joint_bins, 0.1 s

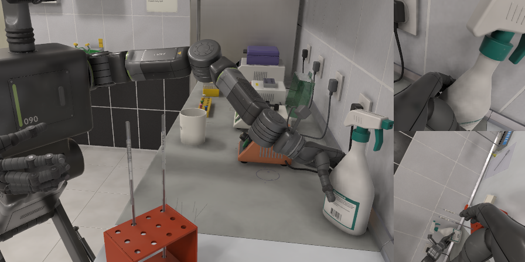R joints 12 22 12 142 -120 61 -85, 402 -148 1166, 28 95 15, 95 -25 -17, 96, tips 15 -12 123, 21 106 124, 4 106 125, -13 107 122, -28 104 102. L joints 103 32 -127 63 -137 43 -23, 760 333 1005, 74 -26 -61, -34 -94 0, 96, tips 15 9 124, 21 -102 125, 4 -102 125, -12 -103 121, -27 -99 105. Torso joints 300. Camera 936 -383 1409, -61 70 -38, 75 66 1

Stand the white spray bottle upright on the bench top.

128 128 128 128 128 128 128 255 128 128 128 128 128 128 128 128 128 128 128 128 128 128 128 128 128 128 128 128 128 128 238 128 123 128 128 132 128 128 131 128 128 132 128 128 133 131 128
